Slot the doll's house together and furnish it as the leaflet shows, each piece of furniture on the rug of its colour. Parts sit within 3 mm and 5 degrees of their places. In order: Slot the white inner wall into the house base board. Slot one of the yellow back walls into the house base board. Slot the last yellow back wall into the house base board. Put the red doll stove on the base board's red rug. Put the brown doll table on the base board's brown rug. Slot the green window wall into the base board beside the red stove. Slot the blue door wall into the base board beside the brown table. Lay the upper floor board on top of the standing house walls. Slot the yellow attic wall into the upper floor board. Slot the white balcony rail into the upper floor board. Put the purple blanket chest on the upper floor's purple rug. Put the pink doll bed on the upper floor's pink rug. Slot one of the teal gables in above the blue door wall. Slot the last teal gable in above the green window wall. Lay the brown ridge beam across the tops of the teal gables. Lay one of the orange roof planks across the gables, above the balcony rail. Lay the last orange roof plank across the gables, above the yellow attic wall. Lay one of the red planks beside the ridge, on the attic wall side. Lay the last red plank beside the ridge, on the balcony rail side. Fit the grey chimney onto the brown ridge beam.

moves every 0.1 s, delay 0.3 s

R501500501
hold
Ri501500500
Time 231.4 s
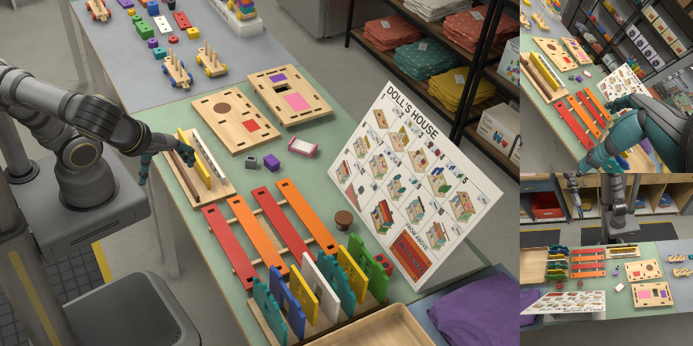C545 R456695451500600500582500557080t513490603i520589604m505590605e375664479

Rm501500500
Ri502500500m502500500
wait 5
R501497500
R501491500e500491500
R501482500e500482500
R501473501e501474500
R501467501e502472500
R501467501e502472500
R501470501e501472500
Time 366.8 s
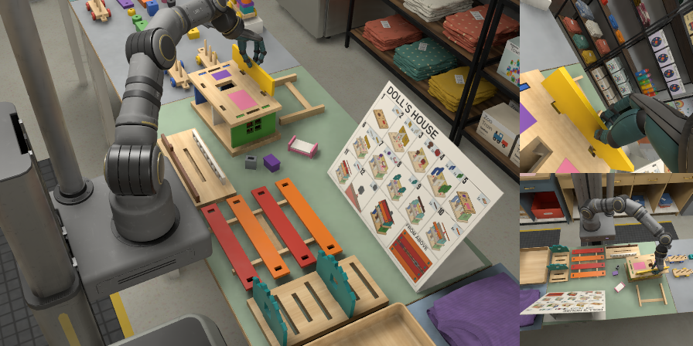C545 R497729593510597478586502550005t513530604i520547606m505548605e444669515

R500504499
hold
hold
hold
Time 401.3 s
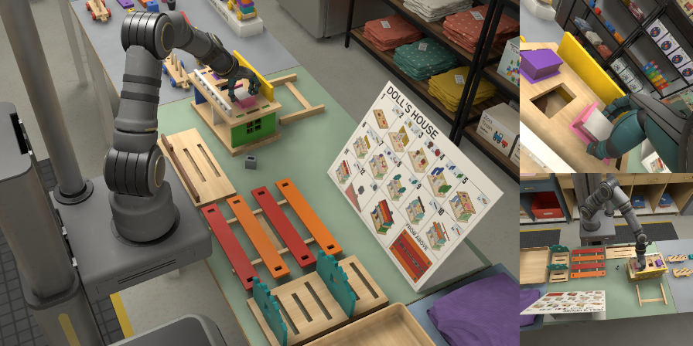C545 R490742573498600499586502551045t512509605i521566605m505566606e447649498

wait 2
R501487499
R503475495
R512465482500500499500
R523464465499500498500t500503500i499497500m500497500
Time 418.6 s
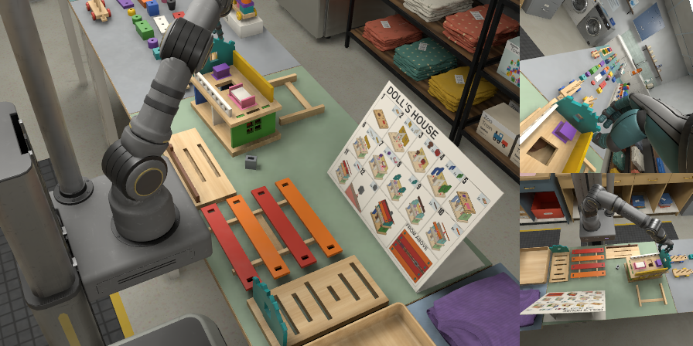C545 R476704588516598512466494594017t513524604i520554605m505554606e465644480

R531505417497521507500
R530505416498521507500
R528503417499521507500
R526501416500521506500
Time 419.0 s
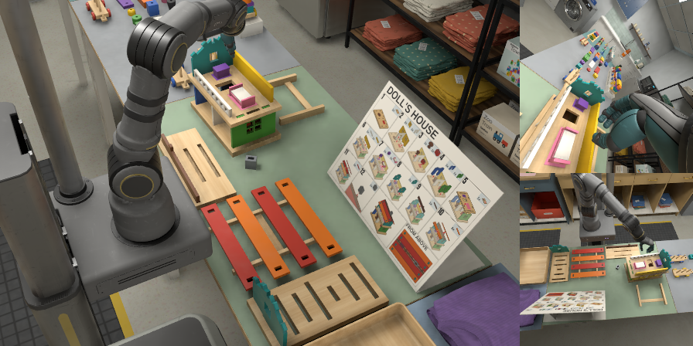C545 R484703566511599508487493599017t513524604i520554605m505554606e455637467

R524500416500521506500
R522500415501521506500
R519501415501520507500
R517501414501520507500e478507505
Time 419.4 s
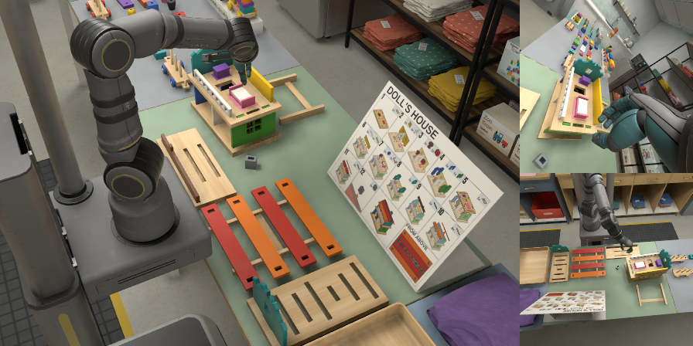C545 R493705539505600504511495599017t513524604i520554605m505554606e432635464

R515502413501520506500e485505506
R514502413502520506500e492503507
R512502413502519506500
R510502412502519506500
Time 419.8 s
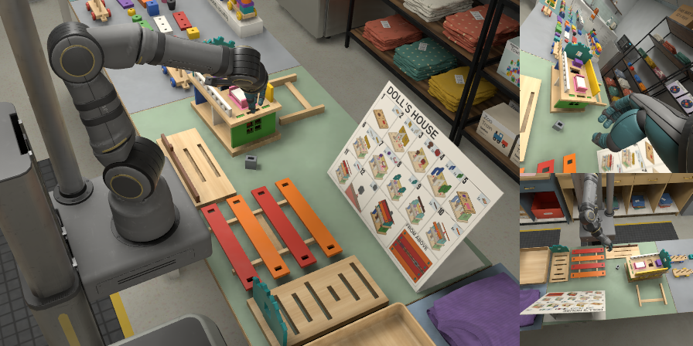C545 R500705508499600505536495593017t513524604i520554605m505554606e420638465

R508502412502519506500
R507503411502519505500
R506504411502519505500
R505508411502519505500
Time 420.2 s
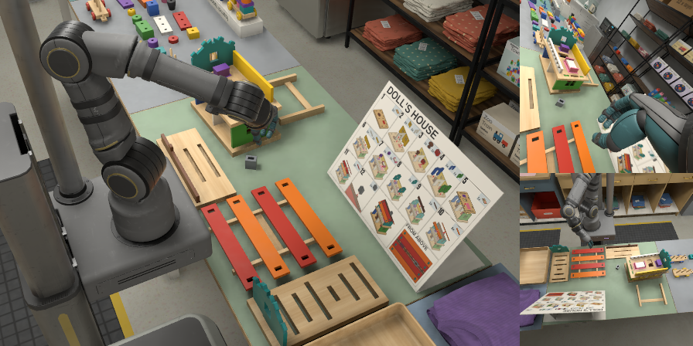C545 R503705484495599509553495584017t513524604i520554605m505554606e420638466

R505512412502519506500
R504518413502519506500
R504526415502518505500
R504537420502517505500
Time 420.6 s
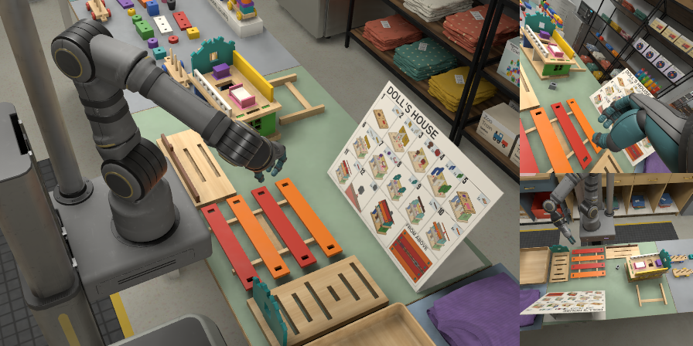C545 R505707453492599514572496569017t513524604i520554605m505554606e431635462

R503548428502515504500
R503559443501512504500
R502564458500509503500e541516458
R501558475
